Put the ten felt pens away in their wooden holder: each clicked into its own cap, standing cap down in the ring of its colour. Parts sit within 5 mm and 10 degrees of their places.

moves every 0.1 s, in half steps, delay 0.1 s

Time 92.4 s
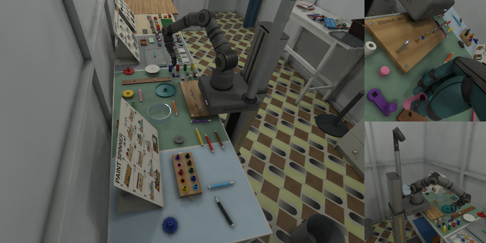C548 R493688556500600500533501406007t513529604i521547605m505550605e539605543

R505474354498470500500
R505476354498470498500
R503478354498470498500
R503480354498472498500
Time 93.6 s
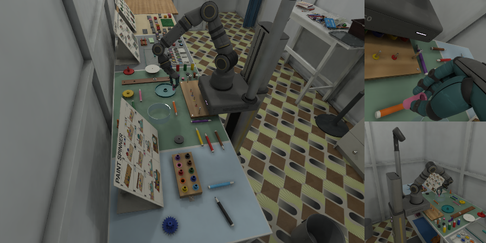C548 R495678483500600500575500434006t513529605i521547605m505549605e536587516

R503490354498470500500
R503490356500470500500
R505492356500472500500
R505492356498472500500
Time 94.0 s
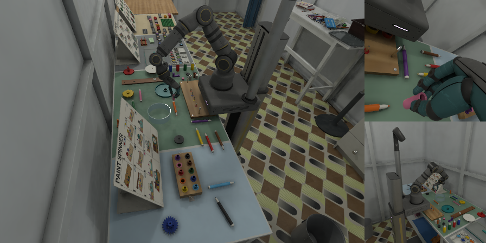C548 R496676458500600500585500448006t513529605i521547605m505550605e528589509

R505492356498472500500
R505494356498472500500
R505496356498472500500
R505500358498472500500
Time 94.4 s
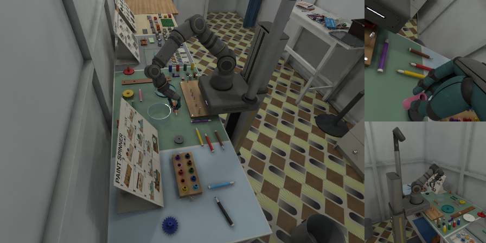C548 R497675434500600500593500463006t513529605i521547605m505550605e519597497

R505502370498474500500
R503506388498478502500
R502510416500482502500
R501516442498488502500
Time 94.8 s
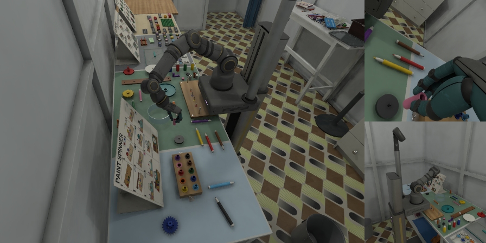C548 R498676412501600500597499477006t513529605i521547605m505550605e513608480

R499516466
R498510484498496500500
hold
hold
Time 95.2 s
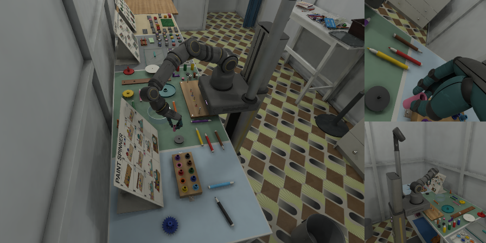C548 R498678406500600500598500481006t513529605i521547605m505550605e513614472

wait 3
R500498504
hold
hold
R500498504
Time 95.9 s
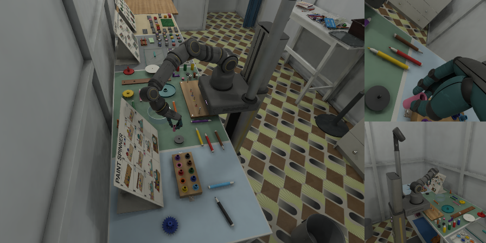C548 R498678406500600500598500482006t513529605i521547605m505550605e513614472

hold
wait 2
B500501500
B500508500
B500523501
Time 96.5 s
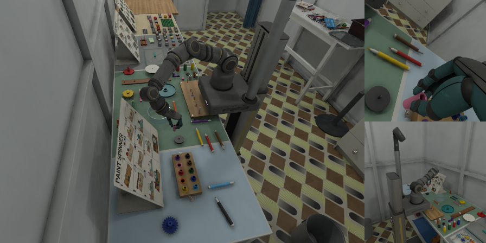C548 R498678406500600499598500482006t513529605i521547605m505550605e513614472

B499539502
B499552502
B499558502
B500558503
